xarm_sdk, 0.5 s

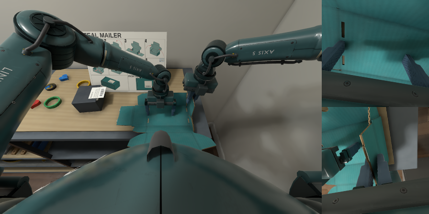R 442 -126 121, 0 14 -99, 0 -99 -14, 9. L 446 3 25, -11 0 -99, 0 -100 0, 109. Base. Head 0 52. Camera 102 1 507, 62 0 -79, 0 -100 0
right.set_servo_cartesian([441.6, -126.1, 120.9, -172.0, 0.1, -0.1])
right.set_gripper_position(71)
left.set_servo_cartesian([445.5, 2.7, 24.7, -179.8, 6.5, -0.2])
left.set_gripper_position(846)
base.move(0.0, 0.0, 0.0)
head.move(0.0, 51.9)

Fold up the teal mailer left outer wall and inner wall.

right.set_servo_cartesian([443.0, -133.7, 148.1, -169.7, 0.1, -0.1])
right.set_gripper_position(232)
left.set_servo_cartesian([443.6, 6.5, 52.7, -179.3, 6.5, -0.7])
left.set_gripper_position(537)
